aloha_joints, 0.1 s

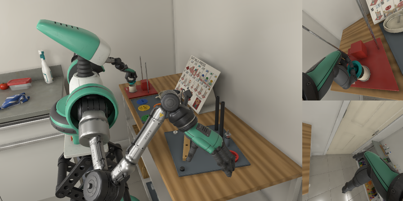R joints -6 62 58 117 52 -110 28, 334 -561 326, -1 0 -100, 77 -64 0, 96, tips 15 -12 123, 21 106 124, 4 106 125, -13 107 122, -28 104 102. L joints 75 100 -94 68 116 -33 -20, 359 739 91, 1 0 -100, -92 -38 -1, 1, tips 17 -35 106, 19 -57 108, 6 -45 62, -10 -43 56, -22 -42 51. Torso joints 268. Base. Camera 58 -1062 816, 21 87 -44, 96 -28 -8
[1.313, 1.750, -1.633, 1.193, 2.018, -0.583, -0.354, 0.01, 0.017, -0.035, 0.106, 0.019, -0.057, 0.108, 0.006, -0.045, 0.062, -0.010, -0.043, 0.056, -0.022, -0.042, 0.051, -0.102, 1.082, 1.019, 2.041, 0.916, -1.923, 0.483, 1.00, 0.015, -0.012, 0.123, 0.021, 0.106, 0.124, 0.004, 0.106, 0.125, -0.013, 0.107, 0.122, -0.028, 0.104, 0.102, 0.268, 0.000, 0.000, 0.000]

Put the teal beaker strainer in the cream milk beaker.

[1.311, 1.751, -1.636, 1.195, 2.020, -0.579, -0.354, 0.00, 0.019, -0.039, 0.104, 0.019, -0.053, 0.106, 0.006, -0.045, 0.063, -0.010, -0.042, 0.056, -0.021, -0.042, 0.051, -0.102, 1.082, 1.019, 2.041, 0.916, -1.923, 0.482, 1.00, 0.015, -0.012, 0.123, 0.021, 0.106, 0.124, 0.004, 0.106, 0.125, -0.013, 0.107, 0.122, -0.028, 0.104, 0.102, 0.268, 0.000, 0.000, 0.000]
